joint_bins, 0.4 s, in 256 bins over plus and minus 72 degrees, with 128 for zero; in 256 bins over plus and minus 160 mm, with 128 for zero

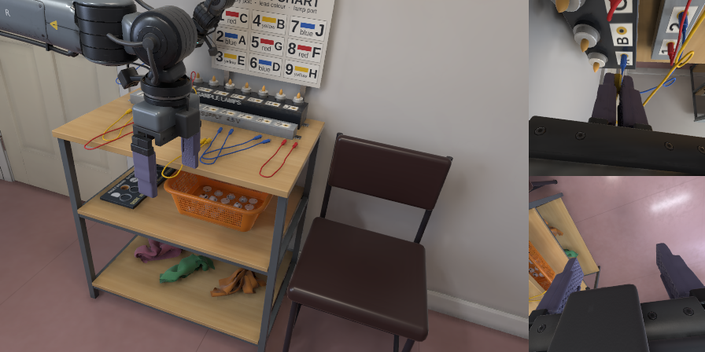R joints 19 -5 -16 71 2 -91 15, 524 -105 233, 0 0 -100, 0 -100 0, 94. L joints 5 74 -73 72 -60 -7 -100, -15 616 169, -62 7 -78, -12 -99 1, 10. Torso joints 695. Base. Camera 869 -522 564, -34 78 -52, 89 45 9

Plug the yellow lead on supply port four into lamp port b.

128 128 128 128 128 128 128 255 131 110 125 99 129 130 117 1 128 128 128 128
